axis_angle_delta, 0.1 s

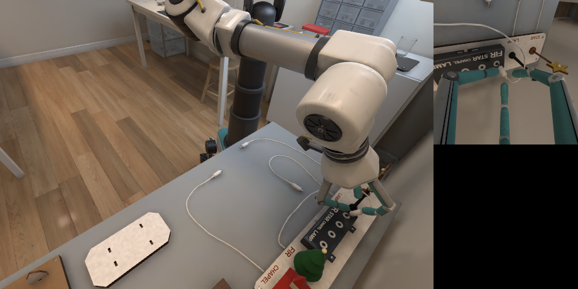R 683 4 87, 6 54 -84, 3 84 54, 26, tips 0 -21 199, 14 13 199, -18 7 199. Base. Camera 853 -349 473, -70 17 -70, 19 98 5

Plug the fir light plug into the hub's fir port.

position: 0.0 0.0 2.0; rotation: 0.19 0.80 0.57 0.1; gripper: 3.4; thumb: 0.0 -0.3 0.0; index: 0.6 0.0 0.0; middle: -0.2 0.4 0.0
base: 0.0 0.0 0.0
